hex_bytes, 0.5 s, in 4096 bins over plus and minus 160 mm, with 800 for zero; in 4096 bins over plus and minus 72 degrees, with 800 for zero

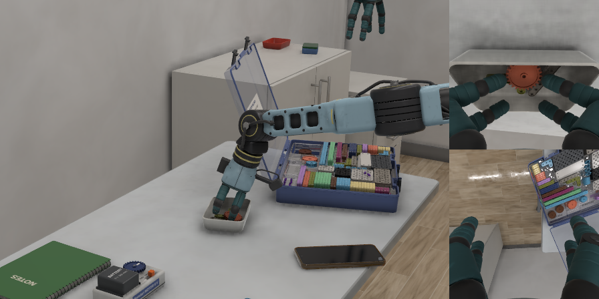R 381 322 1976, 0 100 0, -54 1 -84, 112, tips 19 -66 131, 19 66 131, -19 66 131, -19 -66 131. L 12 650 1498, -32 95 6, -17 0 -98, 36, tips 19 26 111, 19 -26 111, -19 -26 110, -19 26 110. Camera 1413, 1 32 95, 100 -2 0

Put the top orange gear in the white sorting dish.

8008008008008008000008008008008008008008008008008008008007597FE55D800800800A8E80081F8118007E181A8007E281980081E81E
